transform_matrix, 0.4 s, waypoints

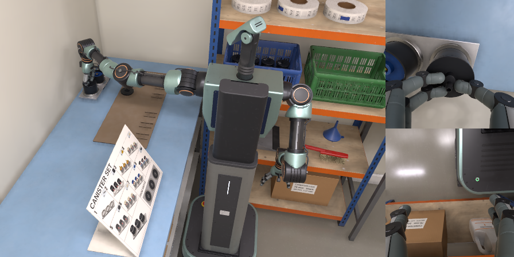R 149 -260 527, 1 0 -100, 0 100 0, 126, tips 0 -75 146, 12 74 147, -12 74 147. L 324 837 929, 3 12 -99, -100 -6 -4, 11, tips 0 15 128, 12 -15 129, -12 -11 130. Base. Camera -1225 26 2070, 75 10 -66, 17 -99 3
right matrix: -1.000 0.000 0.006 0.149 0.001 1.000 0.004 -0.260 -0.006 0.004 -1.000 0.527; gripper: 0.126; thumb: 0.000 -0.075 0.146; index: 0.012 0.074 0.147; middle: -0.012 0.074 0.147
left matrix: 0.062 -0.998 0.032 0.324 -0.991 -0.057 0.124 0.837 -0.121 -0.039 -0.992 0.929; gripper: 0.011; thumb: 0.000 0.015 0.128; index: 0.012 -0.015 0.129; middle: -0.012 -0.011 0.130
base: 0.000 0.000 0.000

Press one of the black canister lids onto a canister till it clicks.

right matrix: -1.000 0.001 0.005 0.149 0.001 1.000 0.002 -0.260 -0.005 0.002 -1.000 0.527
left matrix: 0.060 -0.998 0.028 0.325 -0.992 -0.057 0.116 0.835 -0.114 -0.035 -0.993 0.905; gripper: 0.000; thumb: 0.000 0.012 0.127; index: 0.012 -0.011 0.128; middle: -0.012 -0.007 0.129
